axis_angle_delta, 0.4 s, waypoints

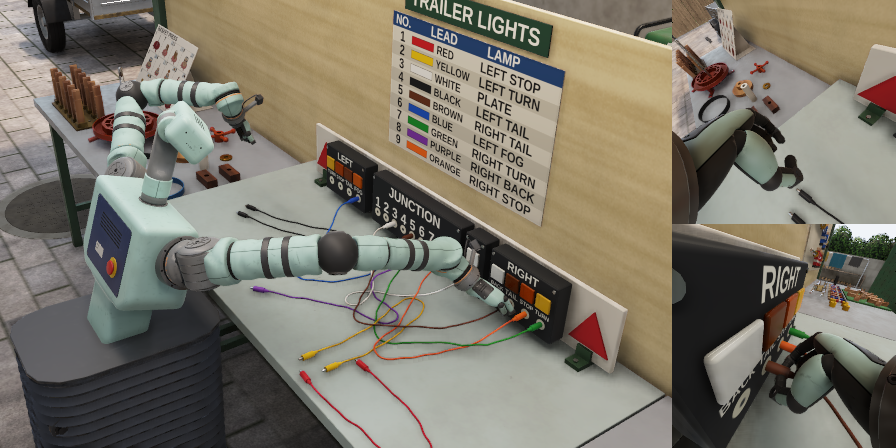R 739 -569 848, 57 -3 -82, 0 -100 3, 2, tips 14 29 90, 15 49 91, 5 38 52. L 540 312 992, 33 -30 -90, -16 -95 26, 12, tips 15 -22 90, 14 -57 91, 5 -37 62. Base. Camera -385 -1573 1918, 47 73 -50, 84 -54 0

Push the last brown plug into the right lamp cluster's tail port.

right position: 0.0 0.0 0.0; rotation: -0.33 -0.32 0.89 0.5; gripper: 0.9; thumb: 0.0 -0.6 0.0; index: -0.1 0.6 0.0; middle: 0.0 -0.1 0.2
left position: 0.0 0.0 0.0; rotation: -0.22 -0.91 0.34 0.6; gripper: 1.2; thumb: 0.0 0.0 0.0; index: 0.0 0.0 0.0; middle: 0.0 0.0 0.1
base: 0.0 0.0 0.0
